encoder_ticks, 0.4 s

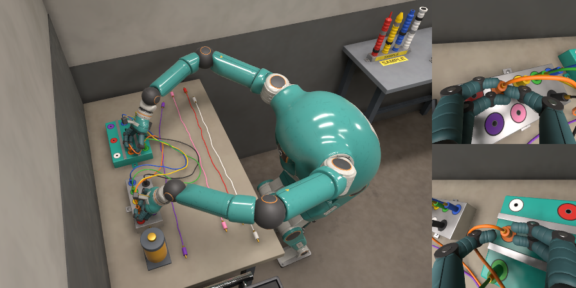R joints 123 77 -88 83 105 -42 108, 725 -226 57, 54 39 -75, 31 -92 -25, 22, tips 0 -20 129, 12 18 130, -12 21 131. L joints 136 51 -104 74 -78 37 -53, 749 41 55, 53 -38 -76, -33 -91 23, 0, tips 0 8 130, 12 -14 133, -12 3 125. Torso joints 293. Base. Camera 708 741 1162, -22 -61 -76, -94 33 0
3444,2920,1041,2998,3238,1565,3281,22,0,-20,129,12,18,130,-12,21,131,3599,2629,861,2889,1155,2467,1451,0,0,8,130,12,-14,133,-12,3,125,293,0,0,2048

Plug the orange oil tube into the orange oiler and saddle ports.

3423,2964,1015,3090,3088,1720,3448,20,0,-19,129,12,19,130,-12,18,131,3593,2629,860,2886,1160,2472,1445,0,0,-14,110,12,13,116,-12,10,120,293,0,0,2048
